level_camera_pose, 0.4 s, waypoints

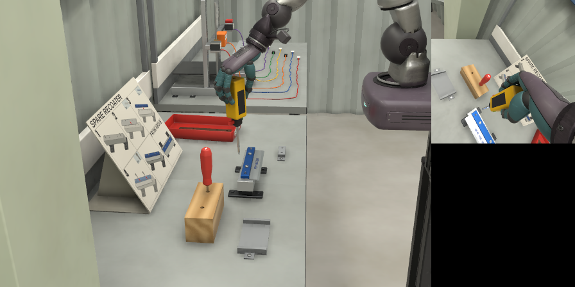R 45 447 1351, 0 100 1, -94 0 -34, 34, tips -2 22 122, 22 67 125, 5 75 126, -12 80 122, -27 68 110. Base. Camera 752, -1 39 92, 100 3 0
R511612588500600501406500466034t500500500i500500500m500500500r500500500l500500500 B500500500

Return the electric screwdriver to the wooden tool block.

R495613557499600501401499513020t508527494i499488496m500489497r501495500
